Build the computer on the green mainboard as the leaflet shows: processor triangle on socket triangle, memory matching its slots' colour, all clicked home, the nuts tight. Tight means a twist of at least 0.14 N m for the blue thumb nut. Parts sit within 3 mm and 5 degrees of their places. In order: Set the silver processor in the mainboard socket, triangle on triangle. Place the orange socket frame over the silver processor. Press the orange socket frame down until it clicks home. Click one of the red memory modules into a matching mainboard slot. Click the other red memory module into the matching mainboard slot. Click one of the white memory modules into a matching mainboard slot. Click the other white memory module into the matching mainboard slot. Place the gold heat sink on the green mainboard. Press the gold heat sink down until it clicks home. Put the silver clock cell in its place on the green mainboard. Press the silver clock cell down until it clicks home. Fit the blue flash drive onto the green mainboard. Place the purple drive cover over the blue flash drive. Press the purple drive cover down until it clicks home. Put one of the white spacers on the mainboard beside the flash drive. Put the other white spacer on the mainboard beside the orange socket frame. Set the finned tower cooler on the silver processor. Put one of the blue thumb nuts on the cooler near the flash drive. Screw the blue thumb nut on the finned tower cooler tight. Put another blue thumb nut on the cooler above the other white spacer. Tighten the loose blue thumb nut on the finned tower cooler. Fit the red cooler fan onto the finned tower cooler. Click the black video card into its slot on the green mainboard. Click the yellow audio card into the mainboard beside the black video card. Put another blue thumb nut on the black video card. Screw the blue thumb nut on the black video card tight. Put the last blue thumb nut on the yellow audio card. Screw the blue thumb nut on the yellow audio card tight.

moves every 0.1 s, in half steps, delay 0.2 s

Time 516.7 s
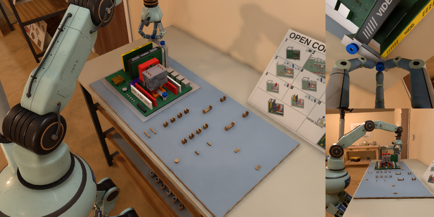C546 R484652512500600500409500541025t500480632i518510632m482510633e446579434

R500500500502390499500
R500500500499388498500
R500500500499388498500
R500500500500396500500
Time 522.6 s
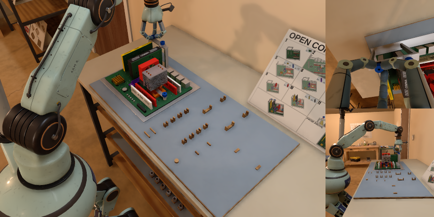C546 R485651512500600500503500400019t500481633i513506631m490517633e446579434

R500500500500392500500t500501500i504504502m495495501
R500500500500392500500t500502500i501500501m498495500
R500500500499390498500t500501500
R500500500499394498500i499499500
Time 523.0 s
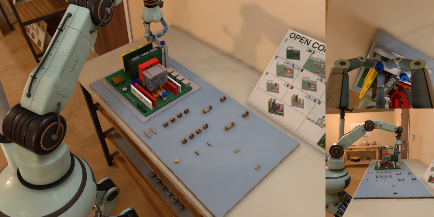C546 R484651512500600500574500432027t500479632i519512632m482512633e446579434

R500500500500392500500m500499500
R500500500500390500500
R502502499500392500500
R500500500500412500500
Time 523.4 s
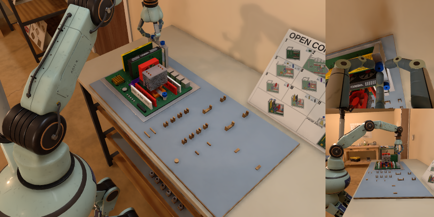C546 R484651512500600500598500518025t500479633i518511632m482511632e446579434

R500500500500456500500
hold
hold
R500500500500506500500t500505500i497498500m504498500
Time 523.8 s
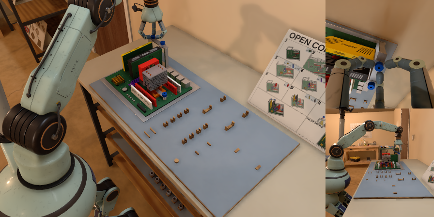C546 R484652512500600500589500546025t500479633i518511632m482511632e446579434

R500500500500516500500
R500500500500544500500i496497500m504497500
R500500500500574500500t500499499i496498500m504497500
R501500502500592500500t500500499i500499500m500499500
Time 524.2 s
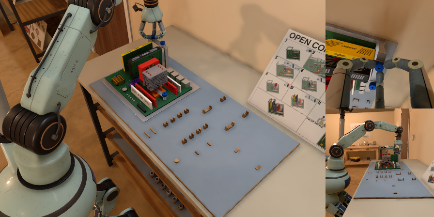C546 R484652511500600500597500523018t500483633i515508632m486508632e446579434

R500500500500598500500t500505496i494497495m506496495
R500500500501598502500t500511493i487493490m513492489
R500500500501598502500t500514491i484491486m517489485
R501500502500598500500t500512493i486493490m514489488
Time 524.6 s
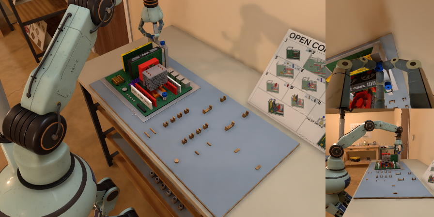C546 R484652511500600500588500452014t500483631i513506630m488510632e446579434

R500500500498600501500t500509495i489497493m509489491
R498500501500600500500t500509495i487498493m509486491
R500500500500600500500t500510494i484499491m509483489
R498500501500598500500t500512492i484499490m510480487
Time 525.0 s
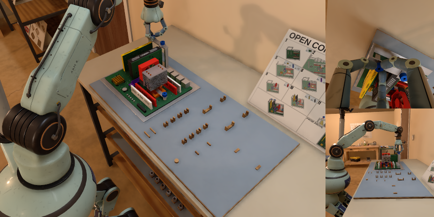C546 R485652511500600500540500408014t500484631i513503630m492514631e446579434

R496500502500592500500t500513491i484499489m509479486
R495498503501558502500t500512492i484501491m508478487
Rt500513492i483502491m507476487
Ri484504493m505475488
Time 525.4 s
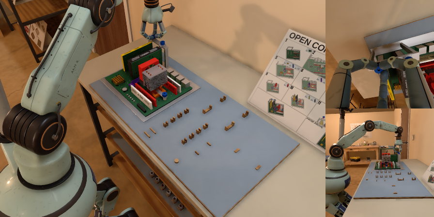C546 R485652511500600500478500402012t500485631i511500629m494515631e446579434

Rt500511493i485506493m504475488
R498500501500500500500t500510494i486507495m503476490
Ri486508495
Ri486508494
hold
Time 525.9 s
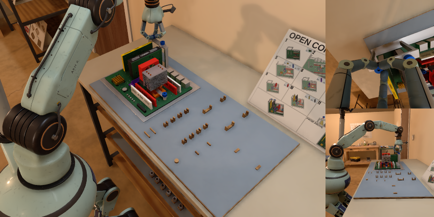C546 R486652511500600501478500402011t500486632i511500630m494515632e447579434

R500500500
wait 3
R500500500
hold
hold
Rt500511492
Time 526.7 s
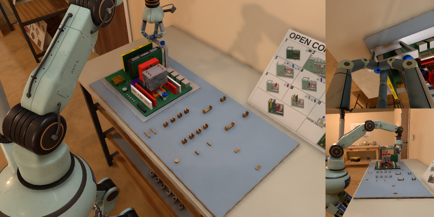C546 R486651511500600501478500402011t500485633i510501630m493515632e447579434

Ri493501496
Ri495500497
Ri496500498m506480489
R496502505500498500500t500506496i498500499m504490495
R490502507500496500500t500499500i500501500m500500501
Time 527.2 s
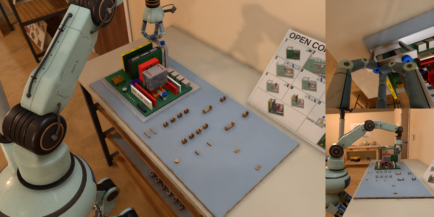C546 R486651510500600500478500402010t500485633i504508629m492513632e447579433

R488502508499482498500t500497500i502501500m498501500
R488502506499462498500t500495500i504502500m496502500
R493502504500436500500t500493500i508503501m492501500
R497502504500410500500t500496500i509502502m490498500
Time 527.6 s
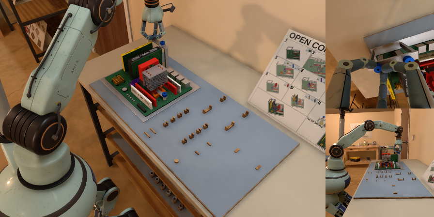C546 R485651511500600500499500400018t500481633i509511630m490515632e446579434

R501502502500396500500t500499499i510501502m493496500
R500500500499394498500t500501500i505499502
R500500500499394498500t500501500m499497500
R500500500500392500500
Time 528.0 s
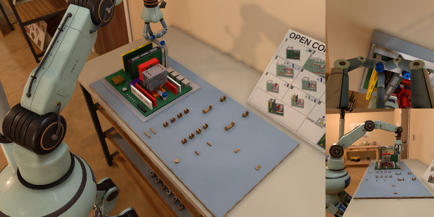C546 R484652512500600500561500421027t500478633i518512632m482512633e446579434

R502500499500392500500
R502500499500392500500
R500500500500394500500
R500500500500392500500
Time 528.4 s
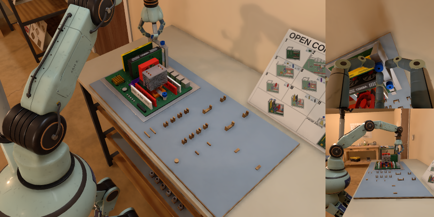C546 R485652512500600500600500491026t500479633i518511632m482510632e446579434

R500500500500420500500
R500500500500466500500
R500500500500492500500
hold
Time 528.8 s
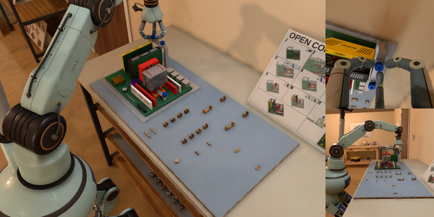C546 R485652512500600500589500546026t500479633i518511632m482510632e446579434

Rt500501500i499499500m501500500
R500500500500504500500t500505500i496497500m504498500
R500500500500510500500
R500500500500534500500t500505500i496498500m504497500
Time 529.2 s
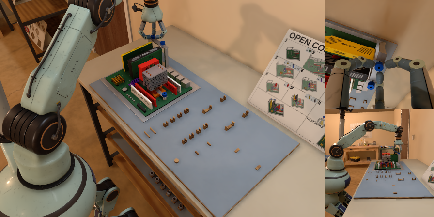C546 R485651512500600500590500544021t500481633i516509633m484510633e446579434

R500500500500564500500t500499499i496498500m504497500
R500502500500584500500t500503497i496498497m504498497
R500502500500596500500t500509493i489494491m510494491
R500500500500598500500t500514491i483491486m515490486
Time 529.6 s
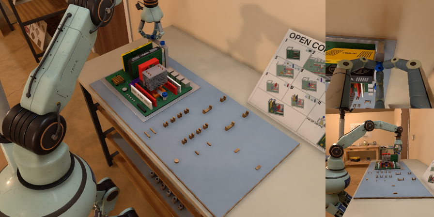C546 R484652511500600500600500504016t500482632i514507633m487508632e446579434

R498498501500600500500
R501498502501598502500m513487487
R501498502501598502500m512485487
R500498500500584500500i483496488m512483487
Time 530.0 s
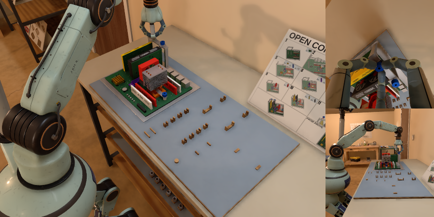C546 R484652511500600500577500436015t500484632i514504631m490512631e446579434

R498498501500554500500i482498488m511481487
R498498501500540500500
R498498501500534500500i481500488m508478486
R498498501500532500500
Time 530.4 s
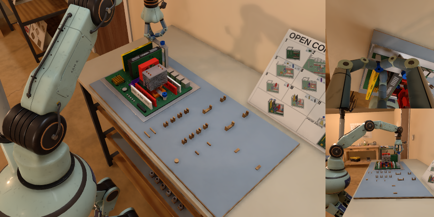C546 R485652511500600500535500406014t500484632i513502630m493514631e446579434

R496498502500532500500i484501490m506477486
R496498502500552500500i485502491
R496498502500578500500t500511492i486503492m504476487
R493498504500566500500i488503493
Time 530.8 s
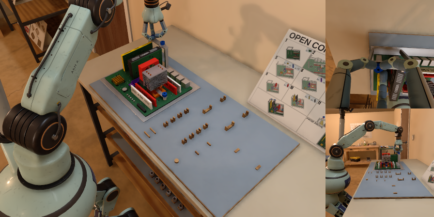C546 R485652511500600500508500400012t500484632i510503630m493514631e446579434

R491498505500530500500t500510493i489505495m503477489
Rt500509494i492502496m501478489
R492498506500502500500i494500496m501479490
Rt500509494i495500497m500479490
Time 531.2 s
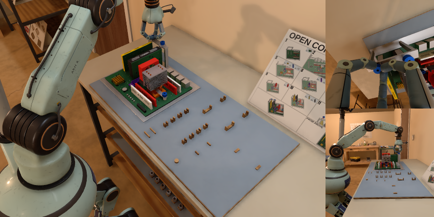C546 R485652511500600500478500402011t500484632i507507629m494514631e446579434

R498500501m500479491
hold
hold
hold
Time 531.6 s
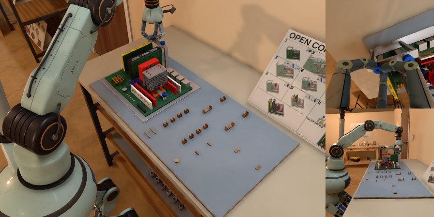C546 R485652511500600500477500403011t500484632i507507629m494513631e446579434

Ri496499498m500480491
R500500500
hold
Ri497499499
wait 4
Ri499499499
Rt500508495m502486493
R496498505500498500500t500503498i499500500m501496498
R493498508500492500500t500499500i501501500m499501500
R493498508500474500500t500496500i503502500m497501500
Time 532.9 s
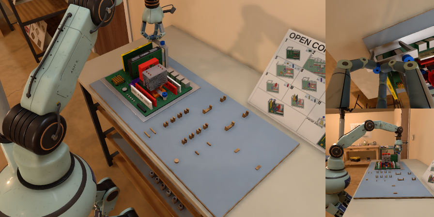C546 R486652510500600500478500402011t500483632i507507629m494513631e446579433

R494498505500454500500t500494500i504502500m495501500
R495500503500426500500t500496500
R498502501500402500500t500499500m496500500
R500502500499394498500t500501500i500499499
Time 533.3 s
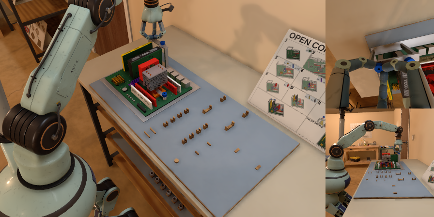C546 R485651511500600500504500400019t500479632i511510630m491515631e446579434

R500500500499394498500m499501500
R500500500500392500500
R500500500500392500500
R500500500500394500500
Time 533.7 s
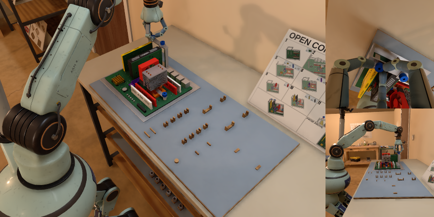C546 R484651512500600500582500442021t500479632i511510629m489516631e446579434

R500500500500392500500
R500500500500392500500
R500500500500398500500
R500502500500440500500i500499500
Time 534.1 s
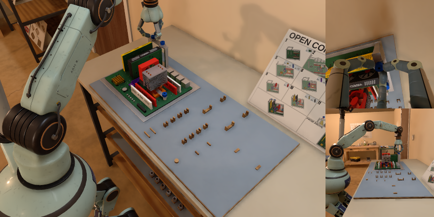C546 R484651512500600500598500520021t500479632i511510629m489516631e446579434

R500502500500480500500
hold
R500500500500500500500
hold
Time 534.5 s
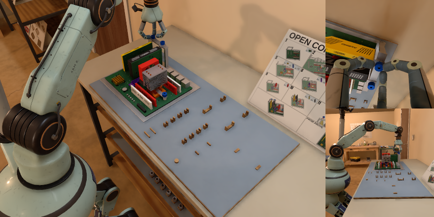C546 R485652512500600500589500546021t500479632i511509629m489516631e446579434

Rt500505501i505500504m498492502
R500500500500506500500
R500500500500516500500t500505501i504500503m500493502
R500500500500544500500t500501499i499499500m500498499
R500500500500574500500t500505496i492495495m506495495
R501500502500590500500t500510492i486492490m512492489
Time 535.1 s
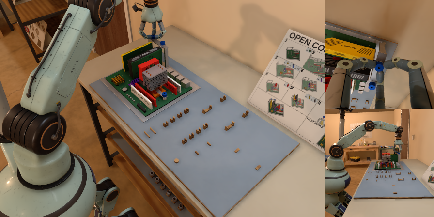C546 R484651511500600500593500536018t500483633i516509633m487509633e446579434

R501500502500596500500t500514490i483490486m516490486
R500500500500598500500i484492488
R501500502500598500500t500513492i483494488m514488487
R501500502500598500500i482496488m512485487
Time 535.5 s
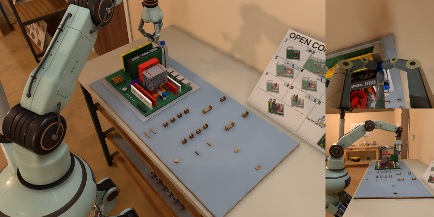C546 R484652511500600500595500469015t500484632i514505631m490511631e446579434

R501500502501596502500i482498488m511483487
R500500500501574502500t500509494i486502492m506483491
R499500498500548500500t500507495i487505494m504481492
R499498498500536500500t500508494i485506492m504479490
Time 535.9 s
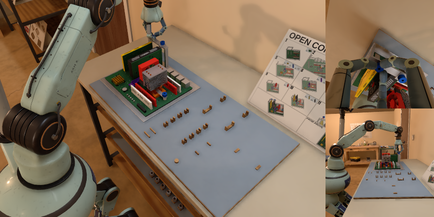C546 R485652512500600500548500412014t500485631i514500630m493515630e446579434

R499498498500532500500t500510493i484506491m505477488
R497498499500532500500t500511492i483506491m506476487
R496498500500534500500i483507491m505475487
R495498498500534500500i484509492
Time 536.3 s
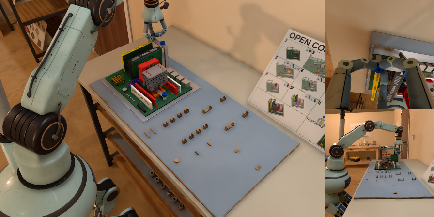C546 R485652512500600500524500403013t500485631i512499630m494516630e446579434

R493498499500534500500t500510493i486511493m503475488
R493498499500532500500t500509494i487512495m502476490
R493498499500532500500t500511494i485511494m504475490
R491496500500532500500t500510495i486511495m503476491
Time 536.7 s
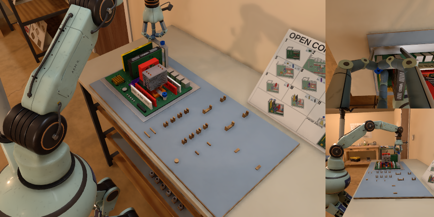C546 R486652512500600500502500400011t500486630i511498629m495515630e446579434

R491496500500532500500t500509496i487511496m502476492
R491498500500520500500t500507496i490511497m500478494
Rt500505497i493511499m498481496
Rt500503498i496511500m496484498
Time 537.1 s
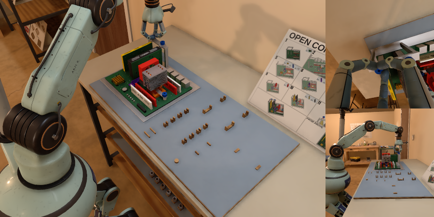C546 R486652511500600500478500402010t500487631i510497629m497516630e446579434

Rt500502499i498511501m495486499
R498500501500500500500t500501500i499511502m494487500
hold
R496500502t500502499
Ri500499499m496491499
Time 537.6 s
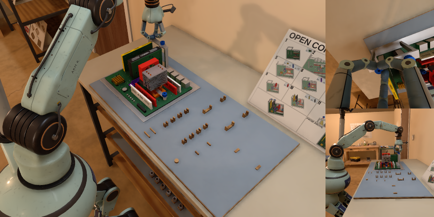C546 R486652511500600500477500403011t500485633i509506631m495514631e447579434

hold
R498500501500500500500
hold
R499500503
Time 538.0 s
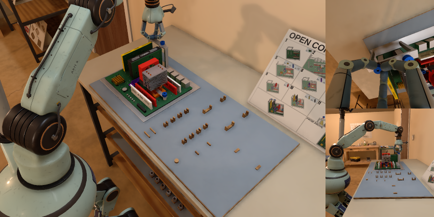C546 R486652511500600500477500403011t500485633i509505630m495514631e447579434

hold
R500500500500500500500
hold
hold
hold
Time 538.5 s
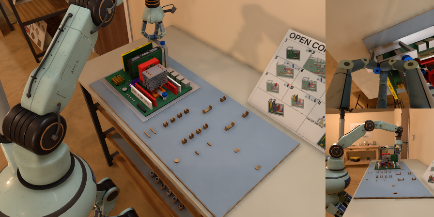C546 R486652510500600500477500403010t500485633i509505630m493513631e447579433

R492500506500494500500m499494499
R487500509500488500500t500502499i501501501m498495500
R487500509500472500500t500498500i505503502m494497501
R488500506500452500500t500495500i508505502m490498502
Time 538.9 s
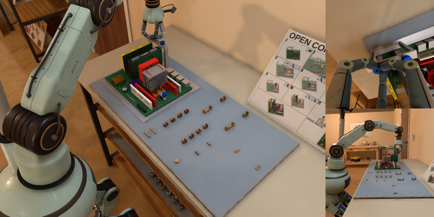C546 R486652511500600500482500402011t500485633i509505631m494514631e447579434

R491500505500424500500t500495500i508504502m489498502
R495500503500402500500t500496500i505503501m490498502
R500500500499392498500m494498500
R502500499499392498500m498498500
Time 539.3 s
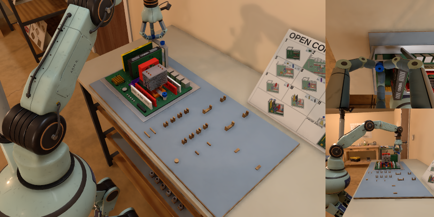C546 R484652512500600500542500409025t500479633i517510633m483512633e446579434

R500500500500392500500
R500500500500392500500t500501500m501500500
R500500500500392500500
R500500500500392500500
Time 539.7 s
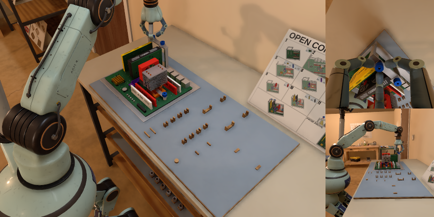C546 R484652512500600500591500459026t500479633i518510633m482510633e446579434

R500500500500392500500
R500500500500402500500
R500500500500438500500
hold
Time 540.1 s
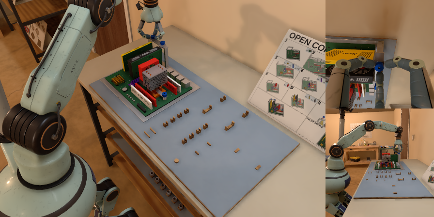C546 R484651512500600500591500542025t500480633i518510633m482511633e446579434

R500500500500498500500
R500500500500500500500
hold
Rt500505500i495497500m504497500
R500500500500506500500
R500500500500516500500t500505500m504497500
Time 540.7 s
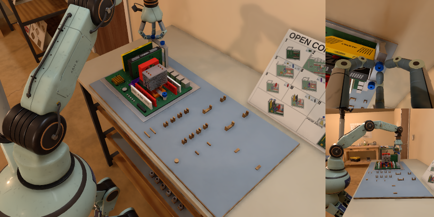C546 R484651511500600500589500545021t500482633i516509633m484509633e446579434

R500500500500544500500t500500499i499499499m501500499
R501500502500574500500t500505496i493496495m507496495
R501500502500590500500t500510492i486492488m514492489
R502500499500596500500t500514490i482491485m517490486
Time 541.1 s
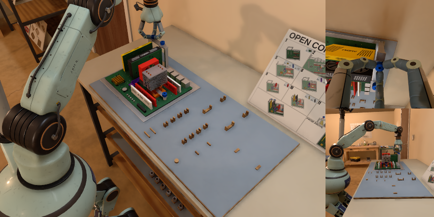C546 R484652512500600500600500506015t500484632i513506632m487508632e446579434

R502500499500600500500i483493487
R500500500500600500500i481495487m514487487
R501500502501600502500i480497487m513484487
R503500501501596502500t500512492i480499487m511482487
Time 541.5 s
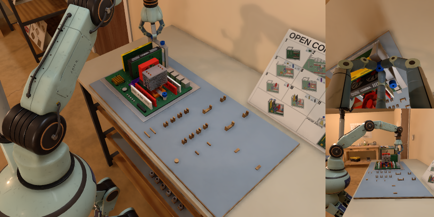C546 R484652512500600500577500436015t500485631i515501631m491514631e446579434

R502500499500570500500i480501487m510479486
R499500498500546500500i481504488
R499500498500536500500t500511493i481506489m507477487
R499498498500532500500i481507490m506475487
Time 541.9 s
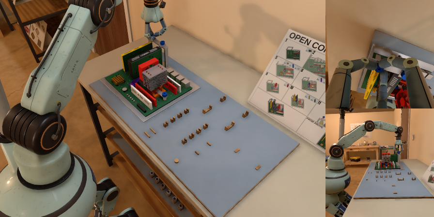C546 R485652512500600500538500408014t500485631i513498630m493516630e446579434

R497498499500532500500i482509491m505475488
R496500497500534500500t500510494i484511492m504474488
R496498497500534500500t500509494i485512493m503475489
R495498498500532500500t500508495i487512495m502477491
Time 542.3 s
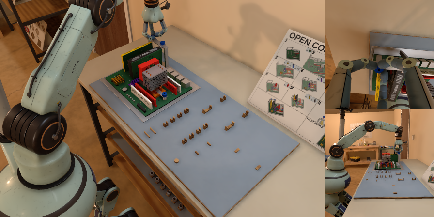C546 R485652512500600500514500401013t500485631i511497629m493516630e446580434

R493498499500534500500t500507495i489512496m501478492
R493498499500534500500t500506496i490513497m500479493
R493498499502532499500t500505496i492513498m499480494
R491498500502530499500t500504497i493513499m498481495
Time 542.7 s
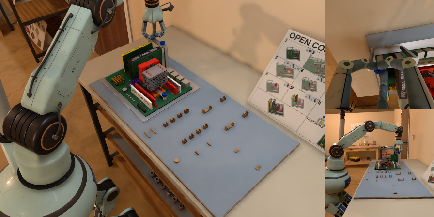C546 R486652511500600500492500400011t500486631i510496629m494516630e446580434

R491498500500518500500t500507497i492512499m500481495
hold
Ri492512500m499481496
Rt500505497i493511500m498482496
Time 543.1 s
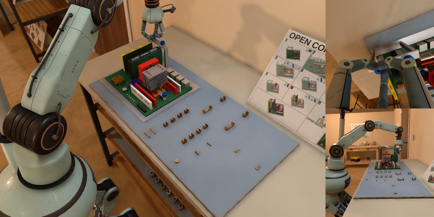C546 R486652511500600500478500402011t500486631i510496629m495516630e446579434

R497500499500500500500t500504498i495511501m497484498
hold
hold
Rm497484497
hold
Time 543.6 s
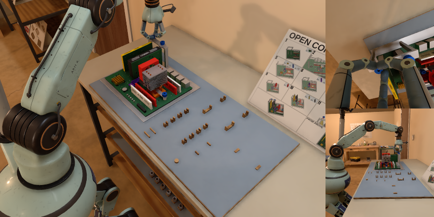C546 R486652511500600500478500403010t500486632i509500630m495515631e446579434

hold
Ri499501500
R500500500500500500500
hold
R499500503i499496498m497487498
